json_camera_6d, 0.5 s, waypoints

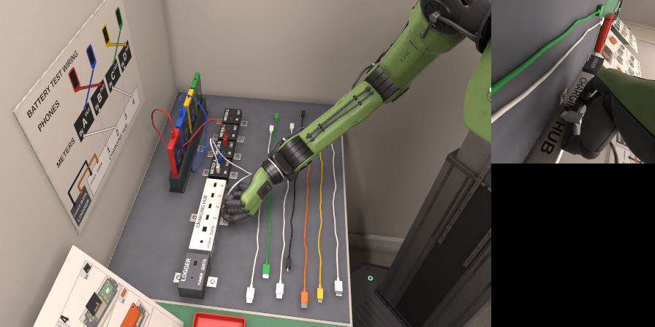R -61 102 995, -91 18 38, -10 79 -61, 9, tips 17 29 108, 18 62 109, 6 44 64, -10 43 57. Base. Camera 824, 0 -69 -73
{"arm": {"position": [-0.061, 0.102, 0.995], "rotation": [0.410, 0.593, 0.693, -0.104, 0.785, -0.610], "gripper": 0.009, "thumb": [0.017, 0.029, 0.108], "index": [0.018, 0.062, 0.109], "middle": [0.006, 0.044, 0.064], "ring": [-0.010, 0.043, 0.057]}, "base": [0.000, 0.000, 0.000]}

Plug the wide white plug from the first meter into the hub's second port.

{"arm": {"position": [-0.061, 0.102, 0.996], "rotation": [0.409, 0.594, 0.693, -0.107, 0.785, -0.610], "gripper": 0.001, "thumb": [0.018, 0.036, 0.104], "index": [0.019, 0.055, 0.105], "middle": [0.007, 0.044, 0.072], "ring": [-0.010, 0.040, 0.064]}, "base": [0.000, 0.000, 0.000]}
